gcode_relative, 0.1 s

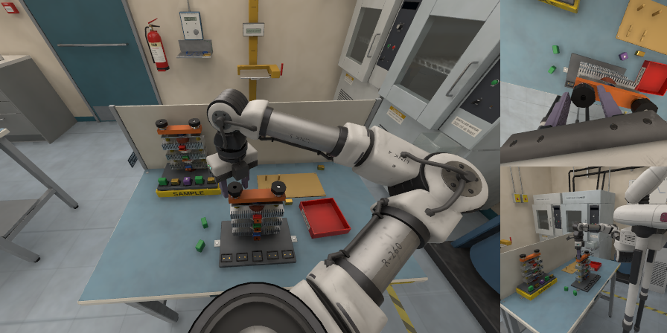R 567 78 258, 0 0 -100, 61 -79 0, 50. Base. Camera 252 8 643, 72 7 -69, 9 -100 0

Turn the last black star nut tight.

G91 G1 X0.0 Y0.0 Z0.0 A0.2 B0.0 C11.9 S50.0
